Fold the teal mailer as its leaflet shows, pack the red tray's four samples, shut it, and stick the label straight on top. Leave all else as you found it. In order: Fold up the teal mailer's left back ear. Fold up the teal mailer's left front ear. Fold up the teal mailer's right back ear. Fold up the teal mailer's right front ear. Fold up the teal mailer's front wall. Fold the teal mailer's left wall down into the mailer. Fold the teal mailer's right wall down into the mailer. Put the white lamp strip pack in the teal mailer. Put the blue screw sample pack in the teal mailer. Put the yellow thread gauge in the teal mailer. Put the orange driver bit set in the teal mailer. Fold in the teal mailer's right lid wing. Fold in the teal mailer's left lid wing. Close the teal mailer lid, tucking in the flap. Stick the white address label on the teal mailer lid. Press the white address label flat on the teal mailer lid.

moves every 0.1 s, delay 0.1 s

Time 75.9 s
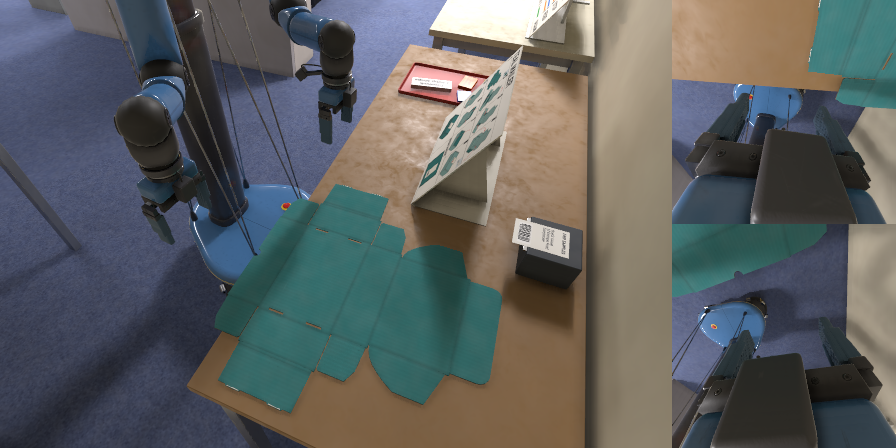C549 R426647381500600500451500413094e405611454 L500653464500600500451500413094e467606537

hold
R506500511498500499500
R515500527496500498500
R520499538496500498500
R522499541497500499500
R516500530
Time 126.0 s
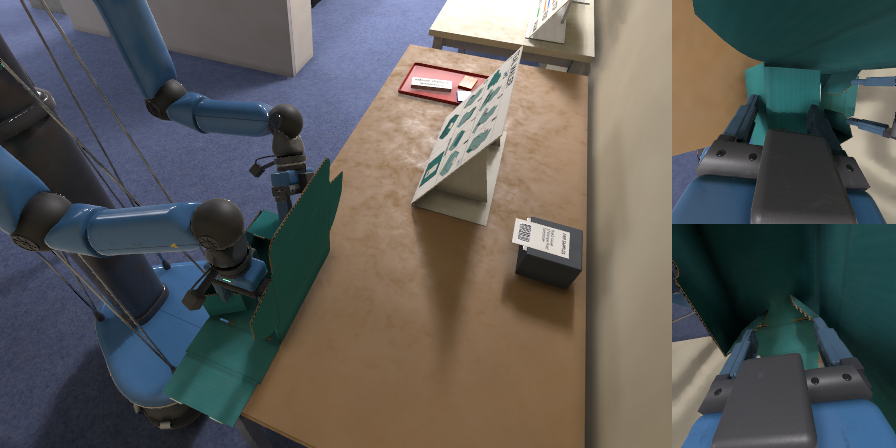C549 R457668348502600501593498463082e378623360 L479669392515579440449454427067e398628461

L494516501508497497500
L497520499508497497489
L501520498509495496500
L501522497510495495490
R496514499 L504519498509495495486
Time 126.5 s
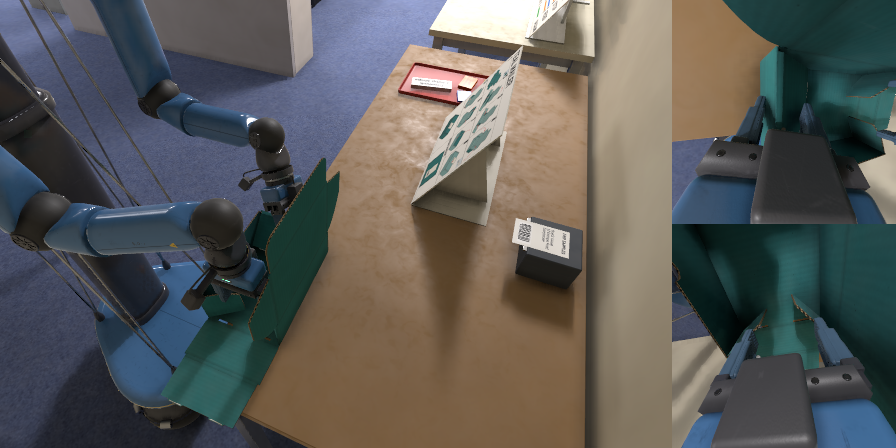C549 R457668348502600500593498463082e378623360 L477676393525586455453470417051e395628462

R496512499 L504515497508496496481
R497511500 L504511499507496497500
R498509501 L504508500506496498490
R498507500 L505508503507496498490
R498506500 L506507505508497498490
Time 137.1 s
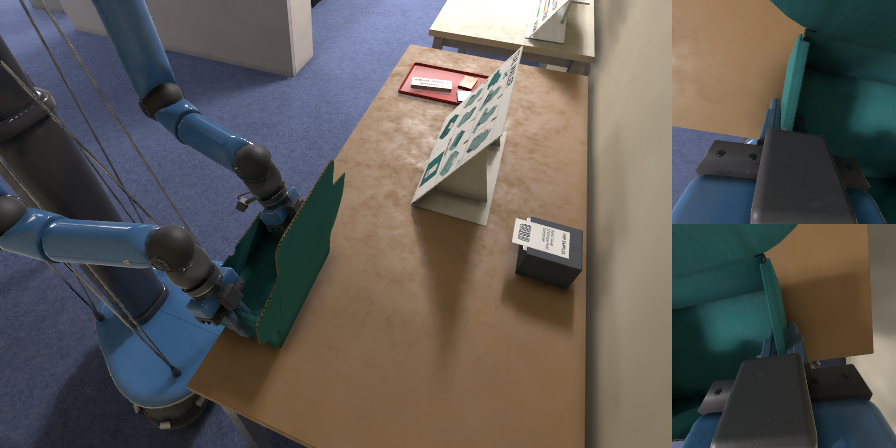C549 R456680341541589483462500408013e354628364 L480684397539591485463500407013e398627459

R501516496500502501508
R501516496
R500516496500501501508
R501517496
R501519496
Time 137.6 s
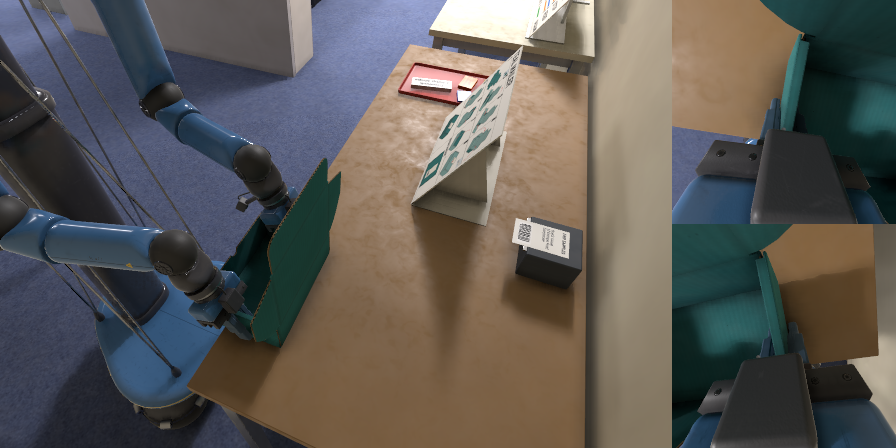C549 R456683341540590483461500408014e355628364 L480684397539591485463500407013e398627458

R501520496
R501519496
hold
hold
R502510496499501499490 L502504500
R504503495 L503501499
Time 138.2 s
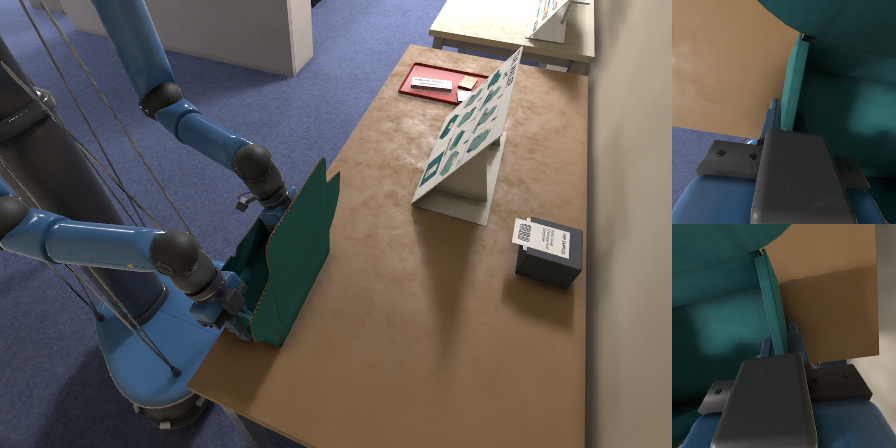C549 R456684341539590484461500408014e355628364 L480684397539591484463500407013e398628459

R514501491499502498500 L510500496
R524501487499503498500 L517499493500502498500
R527502485500505499500 L521500492500503499500
R526503485500506500517 L521501492500504500500
R518503488 L521501491500505500500
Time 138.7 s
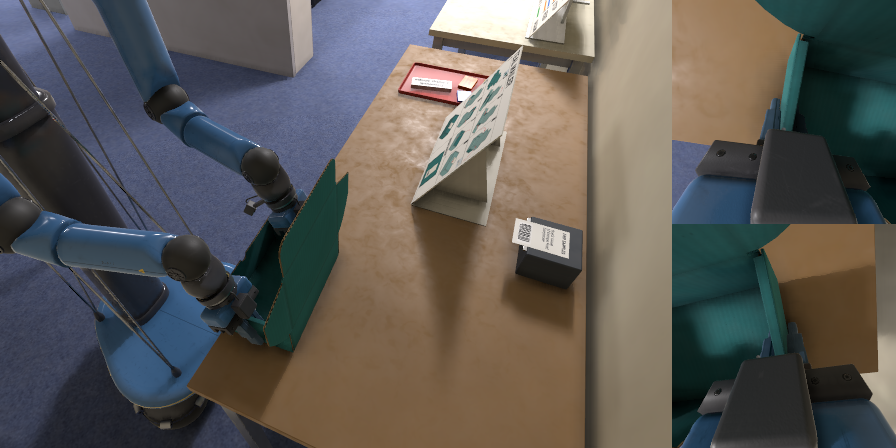C549 R465683337540590484462501408013e364627362 L488683394540590485464500407013e404626453

R508502492499506499500 L519500492499505499517
L513499495
R500503499
hold
hold
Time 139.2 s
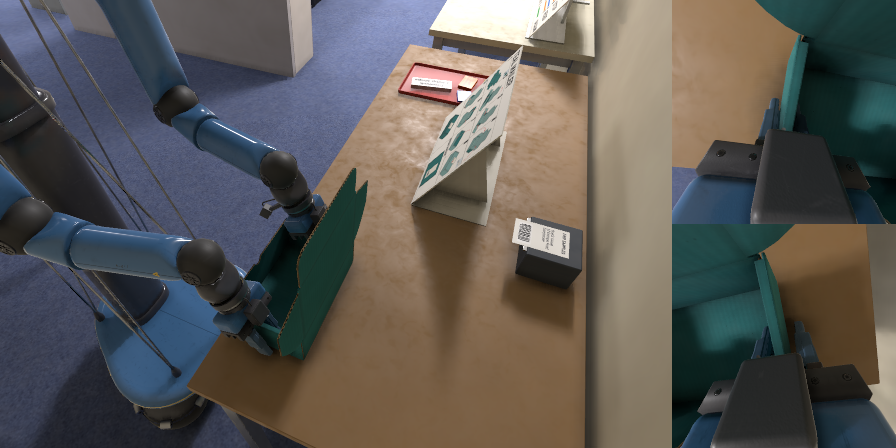C549 R468683335539590482457500410030e367626361 L494683391539590483460500408023e409625451

hold
hold
hold
R502489499500499500500 L500490499
R504474499500498500500 L500479498
R501463501500498499500 L499472498500500500500
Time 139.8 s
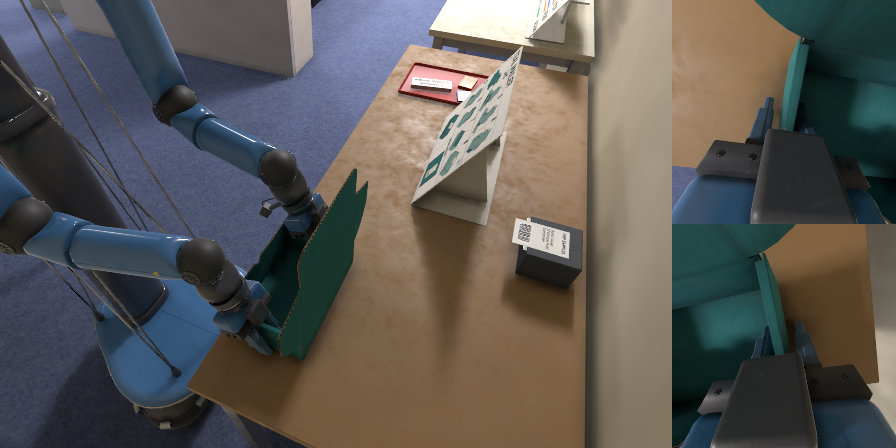C549 R468681335539590482458500409030e367626361 L494681391540590482460500408030e408625451

R495459504 L496470500
R489452510500499500500 L489464503
R485449518 L484461506
R485457530 L489474505
R486469540
